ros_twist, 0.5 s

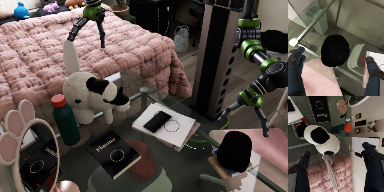R 826 -47 425, 48 10 -87, 88 -5 47, 126, tips 0 -75 146, 12 74 147, -12 74 147. L 531 555 187, 55 25 -80, 42 -91 0, 126, tips 0 84 140, 12 -83 141, -12 -83 142. Camera 1171 760 796, -49 -61 -62, -77 63 -2

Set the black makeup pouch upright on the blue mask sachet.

right_twist: {linear: {x: 0.000, y: 0.000, z: 0.000}, angular: {x: 0.00, y: 0.00, z: 0.00}}
right_gripper: {position: 0.126}
right_thumb: {thumb_x: 0.000, thumb_y: 0.000, thumb_z: 0.000}
right_index: {index_x: 0.000, index_y: 0.000, index_z: 0.000}
right_middle: {middle_x: 0.000, middle_y: 0.000, middle_z: 0.000}
left_twist: {linear: {x: -0.024, y: -0.009, z: 0.066}, angular: {x: 0.00, y: 0.00, z: 0.00}}
left_gripper: {position: 0.126}
left_thumb: {thumb_x: 0.000, thumb_y: 0.000, thumb_z: 0.000}
left_index: {index_x: 0.000, index_y: 0.000, index_z: 0.000}
left_middle: {middle_x: 0.000, middle_y: 0.000, middle_z: 0.000}
